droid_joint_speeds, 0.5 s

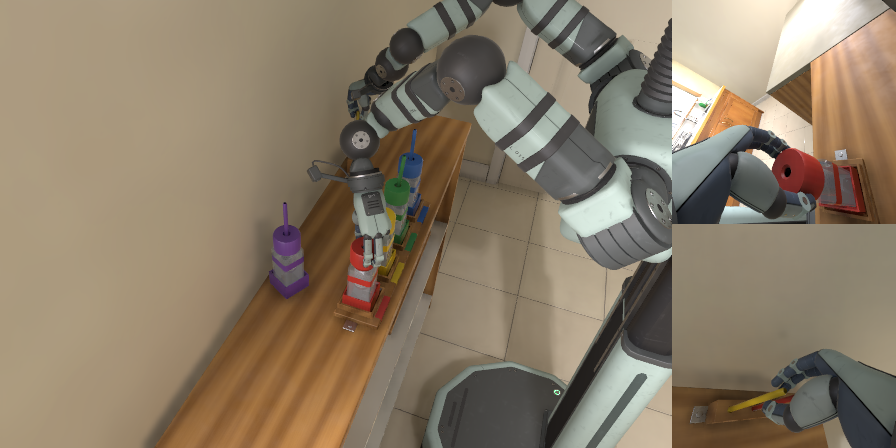R joints 123 12 36 85 58 0 18, 607 -221 164, 1 0 -100, 77 -64 1, 17, tips 13 25 104, 20 54 106, 5 54 106, -8 33 56. L joints 127 -7 26 91 67 -56 104, 442 196 156, 1 0 -100, 63 -77 1, 46, tips 13 -6 104, 21 -65 105, 6 -66 105, -8 -36 47. Torso joints 788. Base. Camera 245 875 875, 26 -69 -68, -93 -37 2

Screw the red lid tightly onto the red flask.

[0.00, 0.00, 0.00, -0.01, 0.00, 0.00, 0.00, 0.80, 0.000, 0.000, 0.000, 0.000, 0.000, 0.000, 0.000, 0.000, 0.000, 0.000, 0.000, 0.000, 0.34, -0.05, 0.05, 0.77, -0.40, 1.06, -0.70, 0.61, 0.000, 0.000, 0.000, 0.000, 0.000, 0.000, 0.000, 0.000, 0.000, 0.000, 0.000, 0.000, 0.000, 0.000, 0.000, 0.000]
